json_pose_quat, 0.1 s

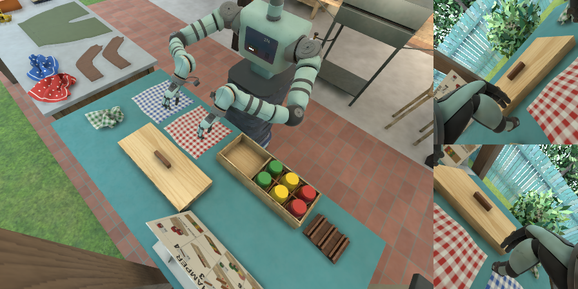R 596 -120 925, 3 0 -100, 100 -5 3, 29, tips 12 18 105, 18 60 106, 3 60 105. L 606 106 925, 3 0 -100, -100 4 -3, 28, tips 12 -19 105, 18 -60 105, 4 -60 105. Base. Camera 999 469 1646, -45 -33 -83, -67 74 7
{"right": {"position": [0.596, -0.120, 0.925], "rotation": [0.011, 0.723, 0.691, 0.010], "gripper": 0.029, "thumb": [0.012, 0.018, 0.105], "index": [0.018, 0.060, 0.106], "middle": [0.003, 0.060, 0.105]}, "left": {"position": [0.606, 0.106, 0.925], "rotation": [0.010, -0.693, 0.721, -0.013], "gripper": 0.028, "thumb": [0.012, -0.019, 0.105], "index": [0.018, -0.060, 0.105], "middle": [0.004, -0.060, 0.105]}, "base": [0.000, 0.000, 0.000]}

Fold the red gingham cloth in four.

{"right": {"position": [0.602, -0.122, 0.911], "rotation": [0.010, 0.723, 0.691, 0.010], "thumb": [0.012, 0.019, 0.105]}, "left": {"position": [0.611, 0.104, 0.911], "gripper": 0.029, "thumb": [0.012, -0.018, 0.104]}}
